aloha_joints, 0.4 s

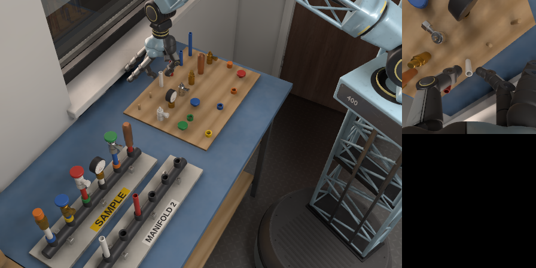R joints 58 63 -12 78 20 40 -59, 400 -726 81, 4 -2 -100, 94 -35 5, 30, tips 0 -28 176, 30 123 159, 0 26 178, -30 125 157. Torso joints 710. Base. Camera 1024 362 1154, -40 -52 -75, -81 59 2
[1.016, 1.101, -0.212, 1.354, 0.350, 0.692, -1.023, 0.20, 0.000, -0.028, 0.176, 0.030, 0.123, 0.159, 0.000, 0.026, 0.178, -0.030, 0.125, 0.157, 0.710, 0.000, 0.000, 0.000]

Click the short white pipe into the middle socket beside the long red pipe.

[1.017, 1.106, -0.211, 1.353, 0.351, 0.688, -1.023, 0.12, 0.000, -0.021, 0.176, 0.030, 0.125, 0.156, 0.000, 0.019, 0.178, -0.030, 0.124, 0.156, 0.710, 0.000, 0.000, 0.000]
